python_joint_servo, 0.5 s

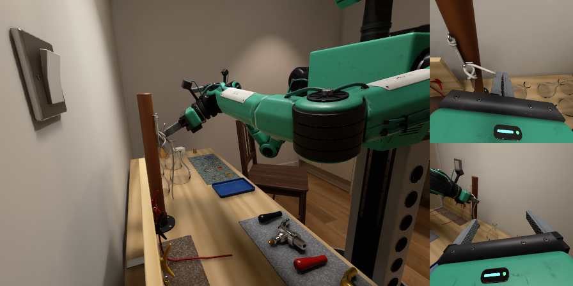R joints 2 30 46 132 -96 72 -42, 474 -433 365, 89 45 -7, 44 -82 36, 110. L joints 80 2 -85 90 21 -79 -102, 683 -168 271, 85 -20 -49, -23 -97 0, 3. Torso joints 609. Camera 751 506 420, -31 -91 -27, -94 34 -4
right.servo_j([0.034, 0.517, 0.803, 2.309, -1.681, 1.251, -0.735])
right.gripper.move(0.110)
left.servo_j([1.405, 0.032, -1.475, 1.570, 0.374, -1.372, -1.789])
left.gripper.move(0.003)
torso.move(0.609)

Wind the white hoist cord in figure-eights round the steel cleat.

right.servo_j([0.034, 0.517, 0.803, 2.306, -1.681, 1.251, -0.736])
left.servo_j([1.362, 0.079, -1.502, 1.586, 0.345, -1.331, -1.774])
left.gripper.move(0.002)
